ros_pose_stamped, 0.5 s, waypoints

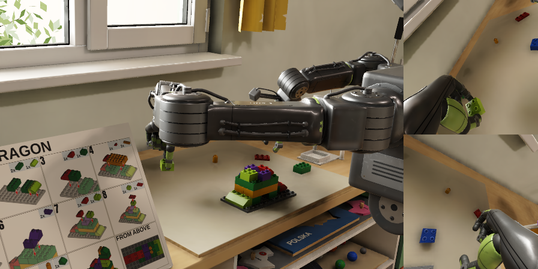R 479 -102 97, -11 1 -99, 88 -47 -10, 33, tips 16 12 116, 16 76 108, 7 43 74, -10 40 66, -21 39 59. L 561 221 100, 1 0 -100, -82 57 -1, 16, tips 16 -25 124, 15 -66 125, 7 -45 63, -11 -43 56, -22 -42 51. Base. Camera -398 1085 558, 67 -69 -28, -70 -71 6
right_pose: {position: {x: 0.4787, y: -0.1019, z: 0.0967}, orientation: {x: -0.856, y: -0.514, z: 0.042, w: 0.032}}
right_gripper: {position: 0.0328}
right_thumb: {thumb_x: 0.0156, thumb_y: 0.0117, thumb_z: 0.1156}
right_index: {index_x: 0.0161, index_y: 0.0759, index_z: 0.1078}
right_middle: {middle_x: 0.0067, middle_y: 0.0430, middle_z: 0.0743}
right_ring: {ring_x: -0.0097, ring_y: 0.0403, ring_z: 0.0658}
right_little: {little_x: -0.0213, little_y: 0.0388, little_z: 0.0595}
left_pose: {position: {x: 0.5605, y: 0.2212, z: 0.0996}, orientation: {x: -0.466, y: 0.885, z: -0.003, w: 0.006}}
left_gripper: {position: 0.0158}
left_thumb: {thumb_x: 0.0160, thumb_y: -0.0246, thumb_z: 0.1240}
left_index: {index_x: 0.0154, index_y: -0.0660, index_z: 0.1252}
left_middle: {middle_x: 0.0068, middle_y: -0.0448, middle_z: 0.0629}
left_ring: {ring_x: -0.0106, ring_y: -0.0428, ring_z: 0.0557}
left_little: {little_x: -0.0222, little_y: -0.0420, little_z: 0.0509}
base: {forward: 0.0000, left: 0.0000, turn_left: 0.000}

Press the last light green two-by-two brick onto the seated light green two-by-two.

right_pose: {position: {x: 0.5601, y: -0.1927, z: 0.0572}, orientation: {x: -0.926, y: -0.378, z: 0.014, w: 0.005}}
right_gripper: {position: 0.0274}
right_thumb: {thumb_x: 0.0165, thumb_y: 0.0172, thumb_z: 0.1062}
right_index: {index_x: 0.0159, index_y: 0.0753, index_z: 0.1077}
right_middle: {middle_x: 0.0067, middle_y: 0.0430, middle_z: 0.0745}
right_ring: {ring_x: -0.0097, ring_y: 0.0402, ring_z: 0.0668}
right_little: {little_x: -0.0208, little_y: 0.0395, little_z: 0.0599}
left_pose: {position: {x: 0.4634, y: 0.1456, z: 0.1304}, orientation: {x: -0.189, y: 0.982, z: -0.003, w: 0.004}}
left_gripper: {position: 0.0009}
left_thumb: {thumb_x: 0.0171, thumb_y: -0.0366, thumb_z: 0.1211}
left_index: {index_x: 0.0170, index_y: -0.0544, index_z: 0.1220}
left_middle: {middle_x: 0.0069, middle_y: -0.0448, middle_z: 0.0628}
left_ring: {ring_x: -0.0099, ring_y: -0.0422, ring_z: 0.0562}
left_little: {little_x: -0.0217, little_y: -0.0420, little_z: 0.0510}
base: {forward: 0.0002, left: -0.0003, turn_left: -0.001}
